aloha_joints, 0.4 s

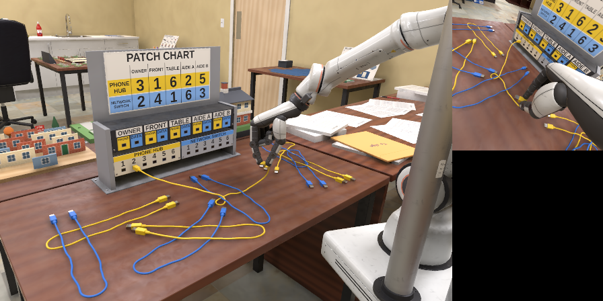R joints -18 -8 129 32 47 -72, 432 261 99, -14 11 -98, 62 79 0, 0, tips 24 51 177, 24 79 178, 9 64 88, -15 61 79, -32 60 72. Torso joints 330. Base. Camera -505 655 508, 90 -26 -36, -27 -96 2
[-0.321, -0.148, 2.250, 0.562, 0.818, -1.258, 0.00, 0.024, 0.051, 0.177, 0.024, 0.079, 0.178, 0.009, 0.064, 0.088, -0.015, 0.061, 0.079, -0.032, 0.060, 0.072, 0.330, 0.000, 0.000, 0.000]

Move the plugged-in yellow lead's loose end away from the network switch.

[-0.264, -0.038, 2.139, 0.469, 1.169, -1.724, 0.00, 0.028, 0.089, 0.160, 0.030, 0.043, 0.159, 0.009, 0.064, 0.088, -0.014, 0.060, 0.079, -0.031, 0.060, 0.072, 0.330, 0.000, 0.000, 0.000]
